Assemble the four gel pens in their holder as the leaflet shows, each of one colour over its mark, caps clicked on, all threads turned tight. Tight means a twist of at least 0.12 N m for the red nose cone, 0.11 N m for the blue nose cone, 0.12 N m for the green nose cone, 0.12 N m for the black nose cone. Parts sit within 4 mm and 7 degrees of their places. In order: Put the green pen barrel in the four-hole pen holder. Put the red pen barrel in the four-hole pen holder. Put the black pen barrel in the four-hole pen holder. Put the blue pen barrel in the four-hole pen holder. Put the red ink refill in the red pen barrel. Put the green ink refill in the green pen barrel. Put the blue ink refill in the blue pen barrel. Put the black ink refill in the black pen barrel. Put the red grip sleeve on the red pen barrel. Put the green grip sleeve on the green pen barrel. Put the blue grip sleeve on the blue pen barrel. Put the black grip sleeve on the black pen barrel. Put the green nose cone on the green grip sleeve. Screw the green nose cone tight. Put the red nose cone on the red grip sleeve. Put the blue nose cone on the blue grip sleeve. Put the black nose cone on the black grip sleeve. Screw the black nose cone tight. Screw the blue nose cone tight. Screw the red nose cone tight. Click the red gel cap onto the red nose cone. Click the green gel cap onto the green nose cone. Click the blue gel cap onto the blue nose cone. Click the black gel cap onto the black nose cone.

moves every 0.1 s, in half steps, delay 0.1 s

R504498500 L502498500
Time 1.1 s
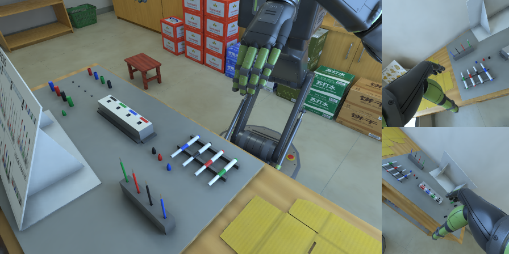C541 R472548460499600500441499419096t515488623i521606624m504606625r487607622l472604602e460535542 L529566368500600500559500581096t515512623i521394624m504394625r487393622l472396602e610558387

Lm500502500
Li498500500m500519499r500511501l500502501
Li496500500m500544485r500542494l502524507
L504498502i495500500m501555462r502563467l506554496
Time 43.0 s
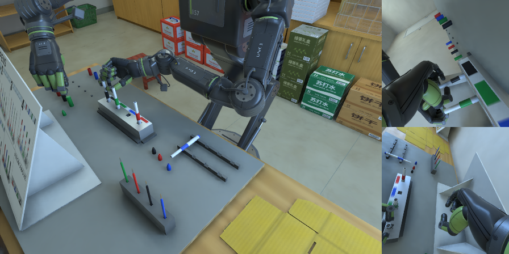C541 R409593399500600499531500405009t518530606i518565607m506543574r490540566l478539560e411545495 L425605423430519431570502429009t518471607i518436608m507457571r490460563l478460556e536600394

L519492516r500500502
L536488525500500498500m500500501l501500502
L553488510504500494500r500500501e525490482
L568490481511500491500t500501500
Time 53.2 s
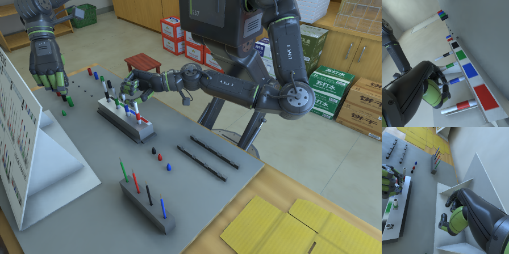C541 R409593399500600499531499405009t518530606i518565607m506543574r490540566l478539560e411544495 L444606403427522435567510427000t517464606i519447608m507455563r490457556l478458551e567601390

R497536568465498487500 Lt499503500i499498500
R497546588453498484500 L504496506t499504500i499496499
R499548592451500482500 L519492518t500508501i499490500m500501503r500501502l500501501
R499544584453500484500 L534486525504498498500t500505500i499492500m500501506r500503503l500501503
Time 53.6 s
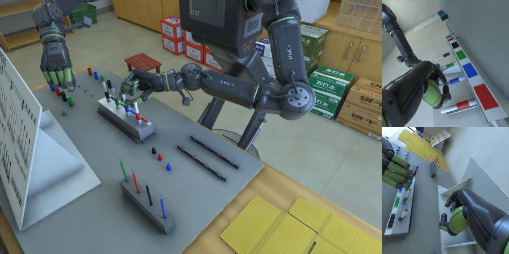C541 R409599408506598480531480407009t518530606i518565607m506543574r490540566l478539560e404556518 L445606403427522436567510427002t517467606i519445608m507455563r490457556l478458551e567601390

R499532560465500487500 L537478511515492493500t501500500i500496500r501503504
R499522538479500492500 L533472489525486488500m499500506r500501506l501501505
R501512516488500495500 L522464454540478479500m499500505
R502504504496500498500 L514458429552474472500t500499500m500501505l500500503
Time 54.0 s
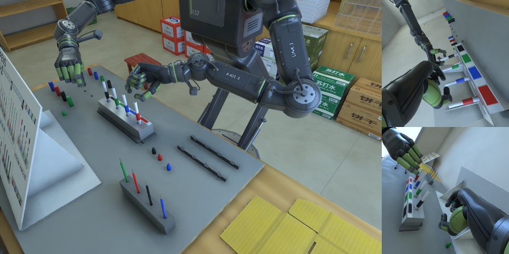C541 R409607424515586452528450418009t518530606i518565607m506543574r490540566l478539560e406571538 L452602406432532434572513432009t517470606i518437607m507456569r490460561l478460555e570598388

L510452419558470470500m500500502r500500502l500500502
L510452419558468470500m500500502r500500502
L510454419558470470500m500500501
L510458419558470470500l501500501
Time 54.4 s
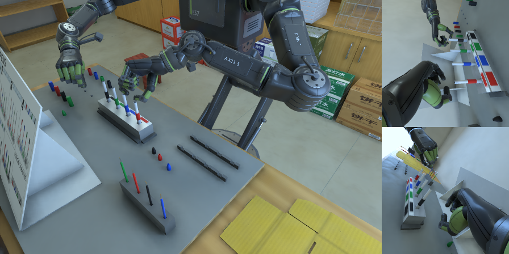C541 R409608424515585450527448419009t518530606i518565607m506543574r490540566l478539560e407573539 L455595389456569443588520456008t517469606i518437607m506456574r490460565l478460558e566583379

L513464411554472472500
L513472405550476476500l500501501
L516484395544478479500
L519498385537480483500
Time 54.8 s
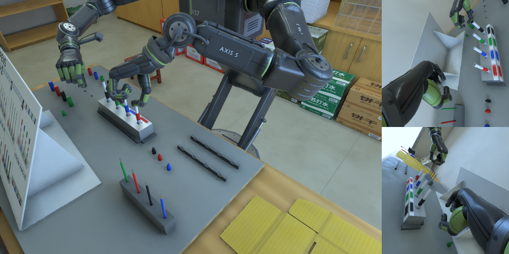C541 R409608424515585450527448419009t518530606i518565607m506543574r490540566l478539560e407572539 L458588371482594470597513482007t517469606i518437607m506456574r490460566l479461559e561572375

L522510375529484484500
L524518373523486486500
L521524389519488489500
L517528409515490493500
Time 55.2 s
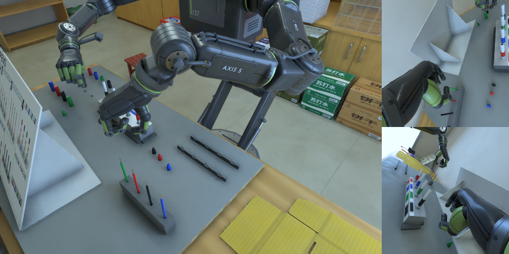C541 R409608424515585450527448419009t518530606i518565607m506543574r490540566l478539560e407572539 L463590346496600493600504496007t517469606i518437607m506456574r490460566l478461560e554567374

L512532447508494495500
L508532479
L504520496
hold
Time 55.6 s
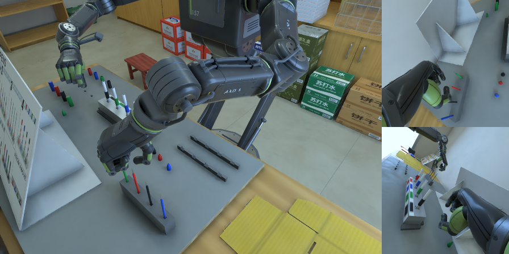C541 R409608424515585450527448419009t518530606i518565607m506543574r490540566l478539560e407572539 L465597333500600501600500500007t517469606i518437607m506456574r490460566l478461560e547566375

hold
hold
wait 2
R504498500
hold
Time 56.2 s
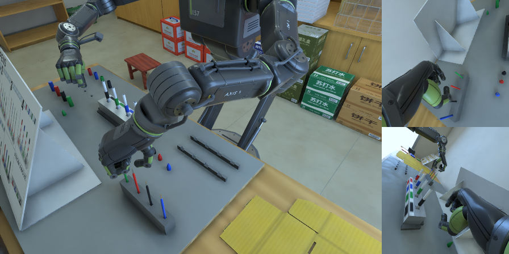C541 R409608424515585450527448419009t518530606i518565607m506543574r490540566l478539560e407572539 L465598333500600500600500501007t517469606i518437607m506456574r490460566l478461560e547567375

hold
hold
L502510502
L500522502500500502500
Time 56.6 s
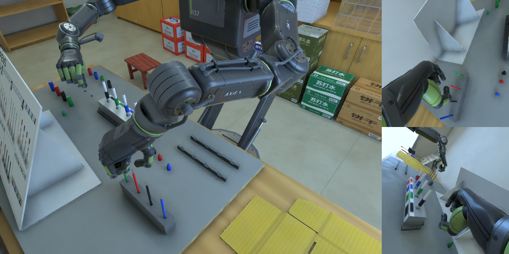C541 R409608424515585450527448419009t518530606i518565607m506543574r490540566l478539560e407572539 L465598333500600500600500501007t517469606i518437607m506456574r490460566l478461560e547567375

L502532502
L502532502
L502528502
L500518502t500495500i500505500e498502502
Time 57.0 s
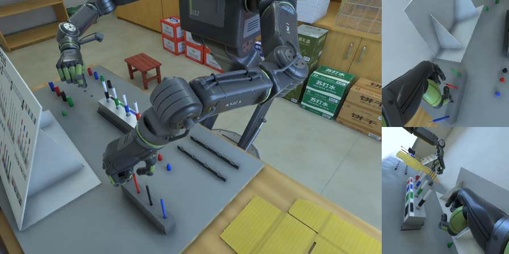C541 R409608424515585450527448419009t518530606i518565607m506543574r490540566l478539560e407572539 L465605333499600500600501501007t517469606i518437607m506456574r490460566l478461560e548570376

L502508502
Li500505500
Lt500498500i500505500
Li500505500
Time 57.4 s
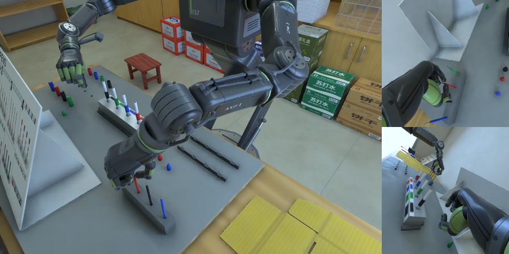C541 R409608424515585450527448419009t518530606i518565607m506543574r490540566l478539560e407572539 L465607333499600500600501501000t517465606i518442608m506457574r490460566l478461560e548570376

Lt500499500i500505500
Lt500498500i500505500
Lt500501500i500501500
Lt501499498i501502498m500500499r500500499l501500499
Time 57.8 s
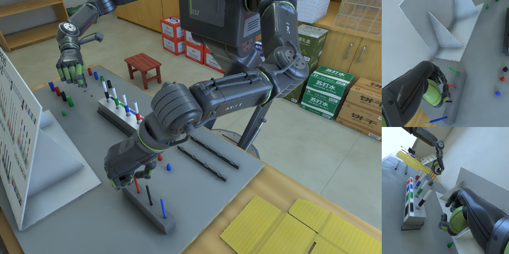C541 R409608424515585450527448419009t518530606i518565607m506543574r490540566l478539560e407572539 L465607333499600500600501501000t517464607i519447609m506457574r490460566l478461560e548570376

Lt501496497i501504497m500500497r500500497l501499497
hold
Lt500495498m500500497r500500497l501499497
Lm500500497r500500497l501500498
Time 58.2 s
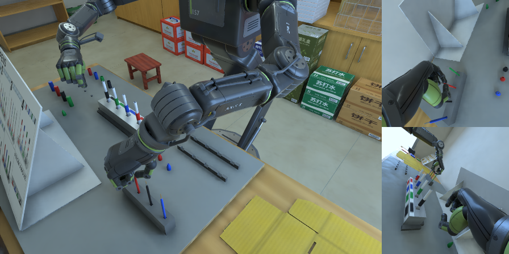C541 R409608424515585450527448419009t518530606i518565607m506543574r490540566l478539560e407572539 L465607333499600500600501501000t518464606i519447607m506456572r490460563l479460557e548570376

Lm500500497l500500498
Lm500500497r500500497l500500498
hold
Li501504498m500500497r500499497l500499498
hold
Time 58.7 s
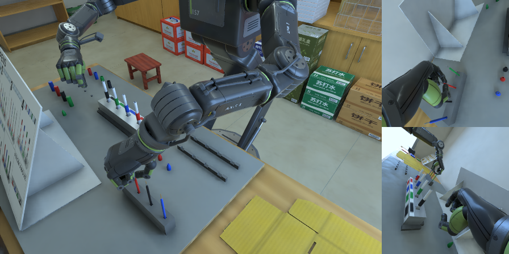C541 R409608424515585450527448419009t518530606i518565607m506543574r490540566l478539560e407572539 L465607333499600500600501501000t517463606i519447608m506456568r490460559l479460554e548570376

Lm500500497r500499498l500499498
L502494502
L502474502
L500448502m500499499r500499499l500499499
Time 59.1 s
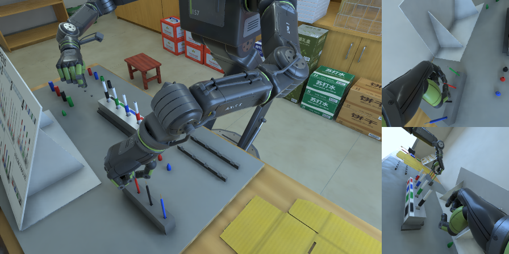C541 R409608424515585450527448419009t518530606i518565607m506543574r490540566l478539560e407572539 L465607333499600500600501501000t517463606i520447608m507456564r490459557l478459552e549570376

L500428504
L499420514
L494428548500500502500
L492440582
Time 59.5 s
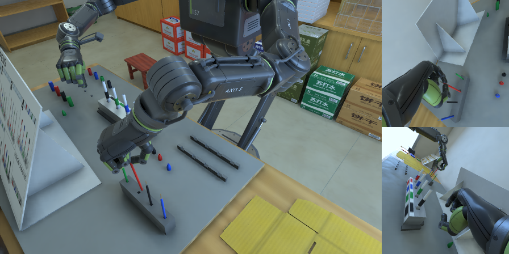C541 R409608424515585450527448419009t518530606i518565607m506543574r490540566l478539560e407572539 L465593334499600500600501501000t517463606i520447608m506455563r490458556l478458551e548565375

L487452609500502504500
L484454623e524500498
L484456631502500504500e514494497
L484454631504500504500
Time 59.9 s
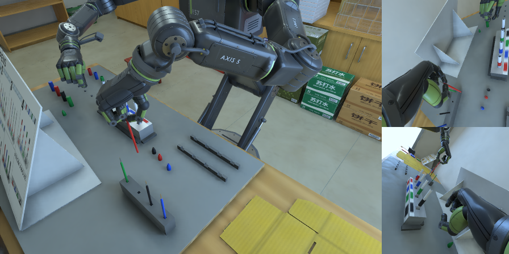C541 R409608424515585450527448419009t518530606i518565607m506543574r490540566l478539560e407572539 L462584352497600499600503500000t517463606i520447608m506455563r490458556l478458551e554565374

L482454631502500506500
L482458627502500506500
L487474609
L492490582502502502500
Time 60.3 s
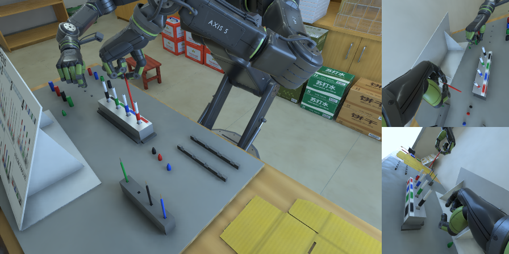C541 R409608424516585450527448419009t518530606i518565607m506543574r490540566l478539560e407572539 L458573383493600499600507501000t517463606i520447608m506455563r490458556l478458551e552563374

L494508548
L500522520
L502518504t502496499r499499499
hold
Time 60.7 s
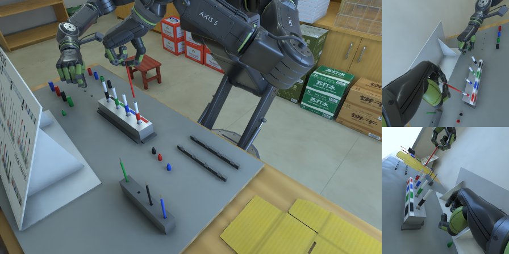C541 R409608424516585450527448419009t518530606i518565607m506543574r490540566l478539560e407572539 L456575394492600500600508500000t517463606i520447608m506455563r490458556l478458551e549564374

hold
hold
L504500502
L504504500500500502500
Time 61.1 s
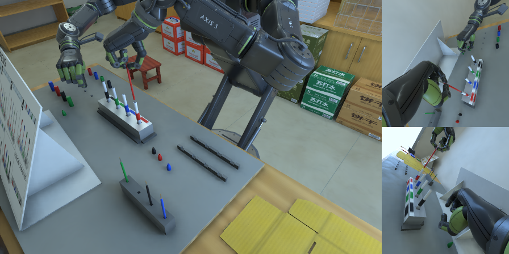C541 R409608424516585450527448419009t518530606i518565607m506543574r490540566l478539560e407572539 L456576394492600500600508500000t518463606i520447608m506455563r489457556l478458551e549565375

L504508498
L504508498
L504506500
L502504502
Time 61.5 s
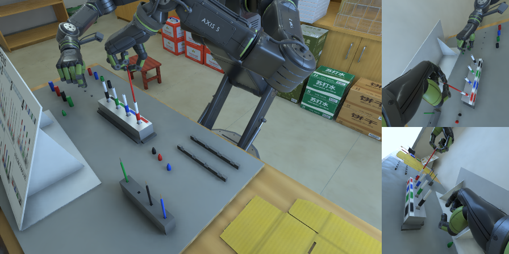C541 R409608424515585450527448419009t518530606i518565607m506543574r490540566l478539560e407572539 L456577394491600500600509500000t518463606i520447608m506455563r489457556l478458551e551566375

L502502502
L502504502
L502506500
L502508500
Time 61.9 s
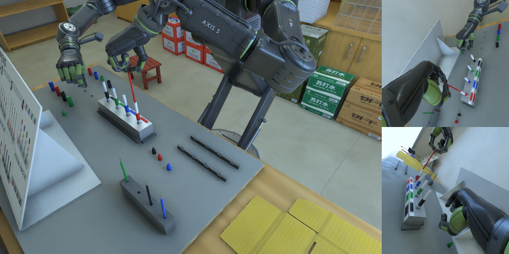C541 R409608424515585450527448419009t518530606i518565607m506543574r490540566l478539560e407572539 L456579394491600500600509500000t518463606i520447608m506455563r489457556l478458551e551567375

hold
hold
L502498502
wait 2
L502516500
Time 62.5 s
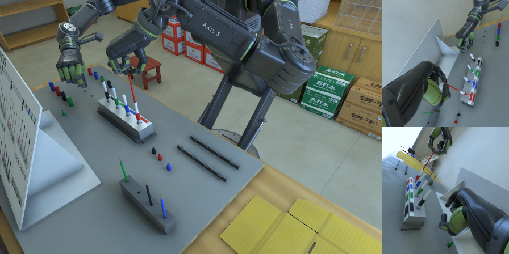C541 R409608424515585450527448419009t518530606i518565607m506543574r490540566l478539560e407572539 L456580394491600500600509500000t518463606i520447608m506455563r489457556l478458551e551567375

L504536500
R502498500 L504550500502500500500
L502554500
L502560500
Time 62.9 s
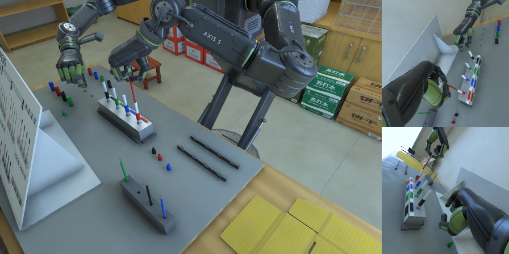C541 R409608424516585450527448419009t518530606i518565607m506543574r490540566l478539560e407572539 L456585394491600500600509500000t518463606i520447608m506455563r489457555l478458551e553571375

L504558502
L504546502
L502532502
L502516500
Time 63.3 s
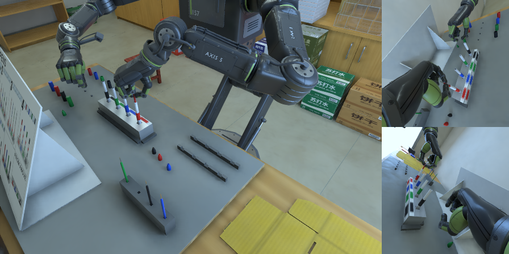C541 R409608424516585450527448419009t518530606i518565607m506543574r490540566l478539560e407572539 L457599394491600501600509500000t518463606i520447608m506455563r489457555l478458551e556577377

hold
hold
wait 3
L502498500
hold
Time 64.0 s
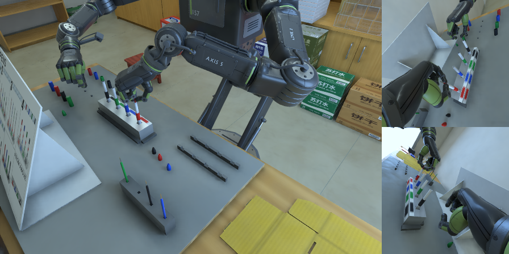C541 R409608424515585450527448419009t518530606i518565607m506543574r490540566l478539560e407572539 L457601394491600501600509500000t518463606i520447608m506455563r489457555l478458551e556578377

hold
Lt500498499i500502499
Lt499500500i500501500
Lt500502500i500498500
Lt501504500i500496499
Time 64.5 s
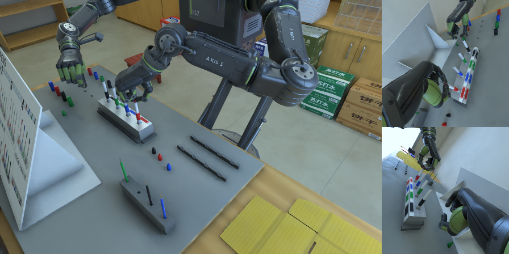C541 R409608424515585450527448419009t518530606i518565607m506543574r490540566l478539560e407572539 L457601394491600501600509500000t518464606i519447608m506455563r489457555l478458551e556578377

Lt500506500i499491499m500501503r500501502l500501501
Lm500500506r500502506l501503503
Lt500501500i499496500m500501507r500501504l501501504
Lt500499500m500500506r501502504l500500504
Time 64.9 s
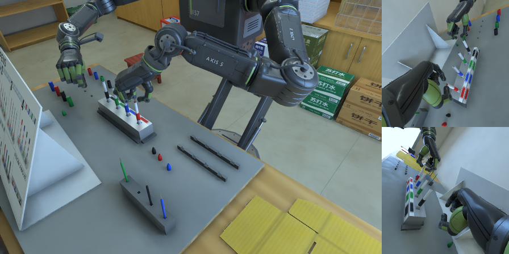C541 R409608424515585450527448419009t518530606i518565607m506543574r490540566l478539560e407572539 L457601394491600501600509500007t518469606i519438607m506456568r490459559l478460553e556578377

Lm500500505r500501505l501501504
Ll501501504
L502486500r500499503l501501503e500488496
L502464500r500500502
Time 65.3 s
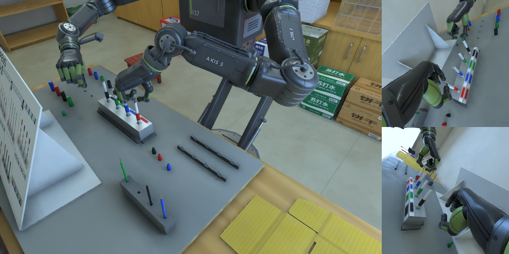C541 R409608424515585450527448419009t518530606i518565607m506543574r490540566l478539560e407572539 L457601394491600501600509500006t518468606i518438607m507456574r490460565l479461558e556578377

L502448494t499501500i499499500r500500501l500500501
L502444480
L502458450500498498500t500501500
L501480412500498494500
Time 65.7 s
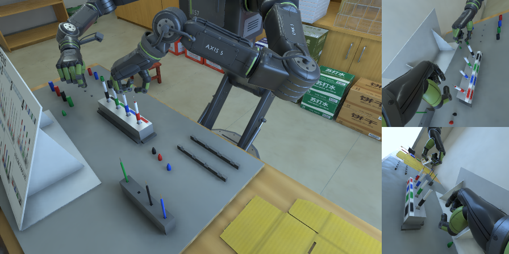C541 R409608424515585450527448419009t518530606i518565607m506543574r490540566l478539560e407572539 L457592392491600501600509500007t517469606i518437607m507456574r490460566l479461559e555573376

L503498382498500494500
L504506374498500494500
L504506372498500494500
L502504374498500496500
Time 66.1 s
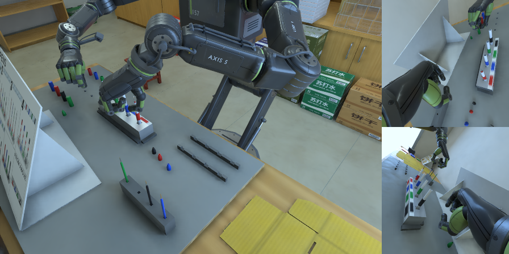C541 R409608424515585450527448419009t518530606i518565607m506543574r490540566l478539560e407572539 L457591366496600501600504501007t518469606i518437607m507456574r490460566l479461559e554570375

L503508384498498496500
L504516404498498496500
L503522436
L502528470496500498500
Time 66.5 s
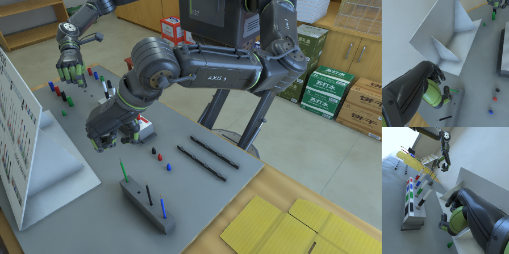C541 R409608424515585450527448419009t518530606i518565607m506543574r490540566l478539560e407572539 L457593345499600501600501501007t518469606i518437607m507456574r490460566l479461559e546566375

L503522490
L502510500
hold
hold
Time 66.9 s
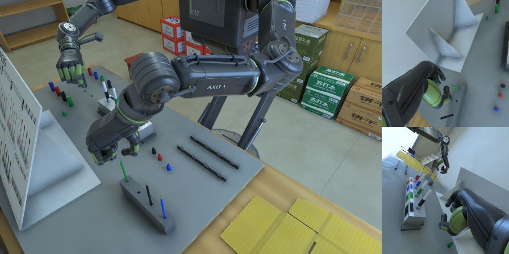C541 R409608424515585450527448419009t518530606i518565607m506543574r490540566l478539560e407572539 L457597341500600500600500501007t518469606i518437607m507456574r490460566l479461559e544567376

hold
L502512502
L500524502500500502500
L500532502
L502532502
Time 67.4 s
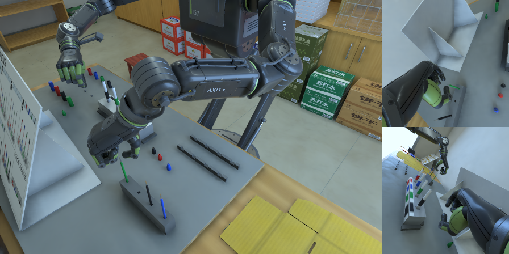C541 R409608424515585450527448419009t518530606i518565607m506543574r490540566l478539560e407572539 L457600341500600500600500501007t518469606i518437607m507456574r490460566l479461559e545569376

L502528502
L502518502500500500500t500495500i501504500
L502510502
L502502502i501504500
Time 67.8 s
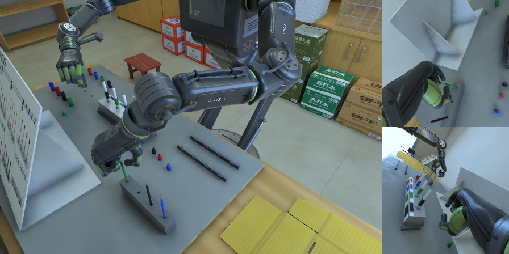C541 R409608424515585450527448419009t518530606i518565607m506543574r490540566l478539560e407572539 L457606341499600500600501501006t518468606i518438607m507456574r490460566l479461559e545572377

Li500504500
Li500504500
Lt500499500i500504500
Lt500503500i501504500
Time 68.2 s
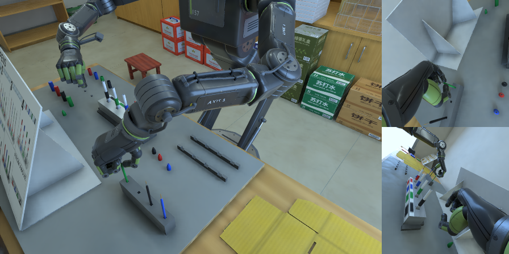C541 R409608424515585450527448419009t518530606i518565607m506543574r490540566l478539560e407572539 L457607341499600500600501501000t518464606i519443608m507456574r490460566l479461559e545572377

Li501504500
Lt500499499i500501499
Lt500495498i500502498m500500498r500499498l500500498
Lt500494498i500502498m500500497r500500497l501500497
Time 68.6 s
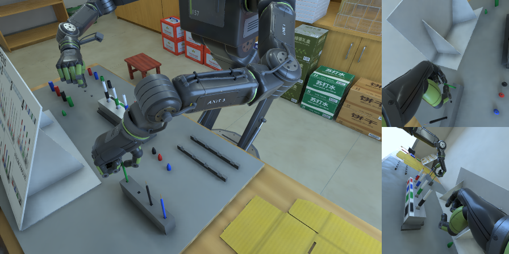C541 R409608424515585450527448419009t518530606i518565607m506543574r490540566l478539560e407572539 L457607341499600500600501501000t518466606i519447608m507456574r490460566l479461559e545572377

Lm500500497r500500497
Li501503499m500500497r500500497l501499497
Lm500500497r500500497
Li501504498m500500497r500500497l500500498
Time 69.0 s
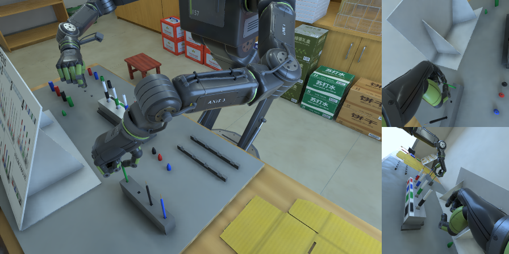C541 R409608424515585450527448419009t518530606i518565607m506543574r490540566l478539560e407572539 L457607341499600500600501501000t517463606i519447607m507456570r490460562l479461556e545572377

Lm500500497r500500497l500500498
hold
Lt501496498m500500497r500499497l500499498
hold
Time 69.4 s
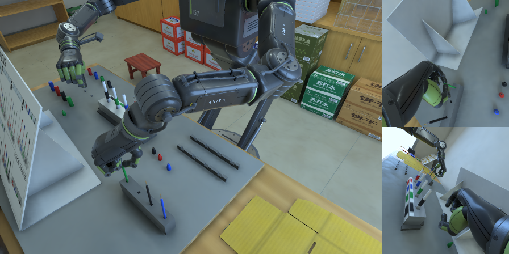C541 R409608424515585450527448419009t518530606i518565607m506543574r490540566l478539560e407572539 L457607341499600500600501501000t517463606i520447607m507456567r490460559l479460553e545572377

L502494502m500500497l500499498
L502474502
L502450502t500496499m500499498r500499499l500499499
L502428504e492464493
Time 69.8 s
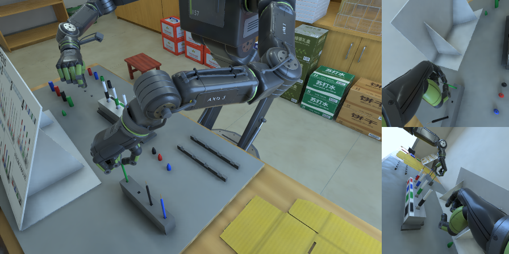C541 R409608424515585450527448419009t518530606i518565607m506543574r490540566l478539560e407572539 L457604341499600500600501501000t518463606i520447607m507456563r490459557l478459551e545571377

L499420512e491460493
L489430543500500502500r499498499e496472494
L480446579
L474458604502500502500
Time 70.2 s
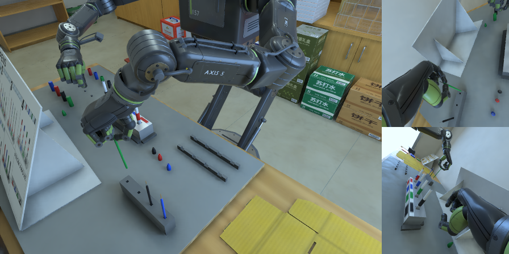C541 R409608424516585450527448419009t518530606i518565607m506543574r490540566l478539560e407572539 L455589347499600500600501501000t517463606i520447607m507455562r490457556l478458551e545564375

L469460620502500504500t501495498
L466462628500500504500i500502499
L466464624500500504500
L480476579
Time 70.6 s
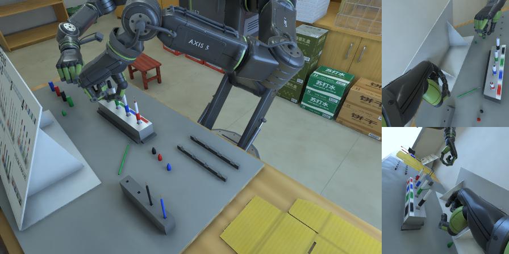C541 R409608424516585450527448419009t518530606i518565607m506543574r490540566l478539560e407572539 L448581372496600499600504501000t518460605i520449606m507455562r490457555l478458551e544564375

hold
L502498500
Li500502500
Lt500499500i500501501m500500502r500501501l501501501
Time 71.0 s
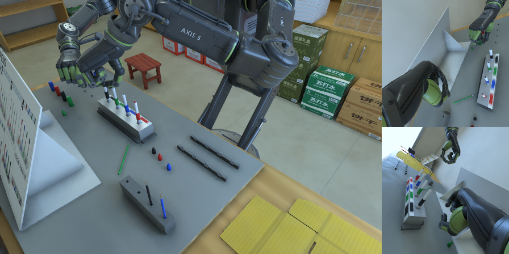C541 R409608424516585450527448419009t518530606i518565607m506543574r490540566l478539560e407572539 L446579379496600500600504501000t518460605i520449606m507455562r490457555l478458551e542564376

Lm500501503r500501503l501501502
L502492500i500501500m500500502r500501502
L504476498t500502500i499496500m500501505r500500503l500500503
L509464489500498500500t500505500i499492500m500503505r500500504l500501503
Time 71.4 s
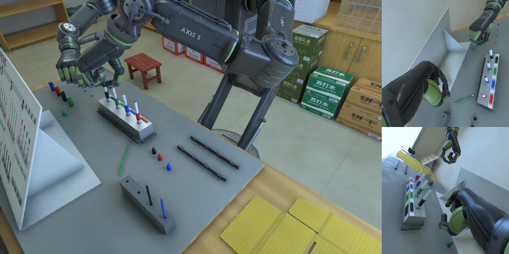C541 R409608424516585450527448419009t518530606i518565607m506543574r490540566l478539560e407572539 L446578379496600500600504501000t517461606i519449608m507455565r490458558l478459553e541564376

L523476464500496500500t500508500i498489500m500501505r500501503l501502506
L539496435500492498500i499492500r500503504
L555516410500488498500m500500502r500502504
L562528397500488498500m499499504l500500502
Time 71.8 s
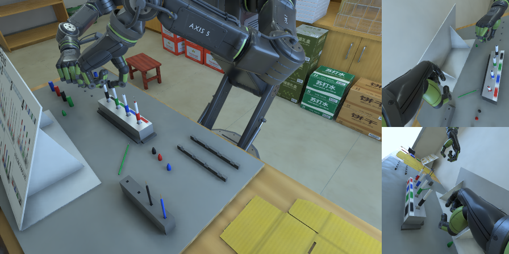C541 R409608424516585450527448419009t518530606i518565607m506543574r490540566l478539560e407572539 L450575372496600500600504504005t517468606i518438607m507457570r490459562l479461558e544561375

L565532393500488498500r500500502l500500501
L564534395500488498500m500500502
L562534395500486498500m500500501
L562534395498486498500r500499501e524498498
